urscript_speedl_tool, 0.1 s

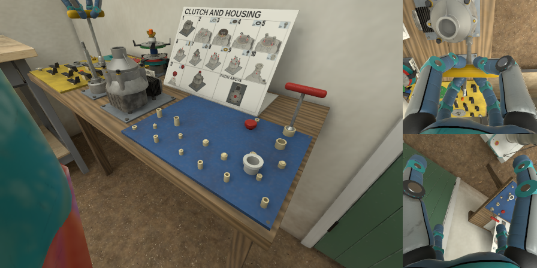R 394 -212 -61, 0 100 0, -68 0 73, 126, tips 0 -73 123, 72 0 123, 0 72 123, -72 0 123. L -283 27 524, -1 100 0, 5 0 -100, 18, tips 0 15 122, 16 0 122, 0 -16 122, -16 0 122. Base. Head 47 37. Camera 1089, 0 61 79, 100 0 0

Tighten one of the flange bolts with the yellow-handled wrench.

speedl(in_tool([0.000, 0.000, 0.000, 0.00, 0.00, 0.00]), a=5) # right
rq_move(0) # right
set_thumb([0.000, 0.000, 0.000]) # right
set_index([0.000, 0.000, 0.000]) # right
set_middle([0.000, 0.000, 0.000]) # right
set_ring([0.000, 0.000, 0.000]) # right
speedl(in_tool([-0.008, 0.003, -0.005, 0.01, -0.02, -2.06]), a=5) # left
rq_move(247) # left
set_thumb([0.000, 0.000, 0.000]) # left
set_index([0.000, 0.000, 0.000]) # left
set_middle([0.000, 0.000, 0.000]) # left
set_ring([0.000, 0.000, 0.000]) # left
set_base([0.000, 0.000, 0.00])
set_head([0.00, 0.00])
